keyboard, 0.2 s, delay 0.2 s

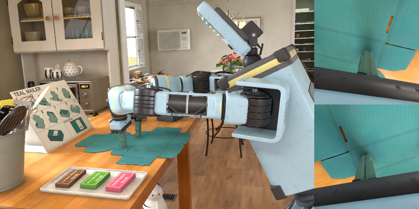R -112 439 1544, -5 99 -15, -33 -16 -93, 0. L -165 439 1394, 5 99 14, -33 15 -93, 0. Base. Camera 1365, -1 19 98, 100 5 0

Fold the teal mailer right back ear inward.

R> d8 r9 w22 i2 q2 l1 z5 L> f4
